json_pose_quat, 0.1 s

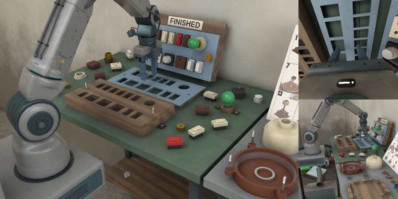R 564 26 52, -1 0 -100, 100 -1 -1, 52. Camera -325 -735 565, 67 58 -47, 64 -77 -4
{"arm": {"position": [0.564, 0.026, 0.052], "rotation": [0.003, -0.710, -0.705, 0.003], "gripper": 0.052}}

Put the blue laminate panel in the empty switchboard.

{"arm": {"position": [0.565, 0.027, 0.046], "rotation": [0.001, -0.706, -0.708, 0.001]}}
